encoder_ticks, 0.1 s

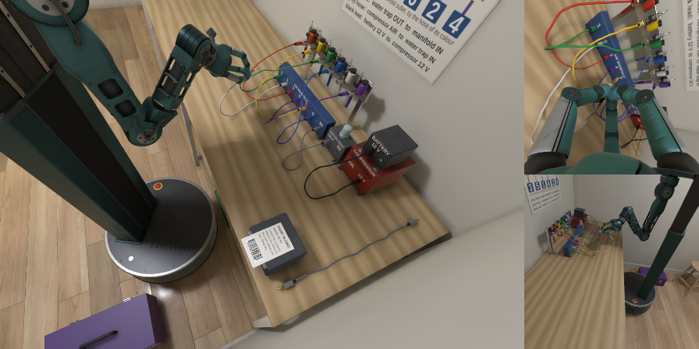R joints -41 1 141 29 -102 63, 371 296 949, 72 47 -52, 69 -54 48, 0, tips 0 -10 150, 0 0 146, -9 5 151. Torso joints 625. Base. Camera 441 -419 1432, 3 55 -84, 99 9 9
1585,2057,3649,2373,882,2760,0,0,-10,150,0,0,146,-9,5,151,625,0,0,2048

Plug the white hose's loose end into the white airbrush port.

1637,2129,3625,2348,828,2816,43,0,22,125,-29,-17,113,31,-18,107,625,0,0,2048
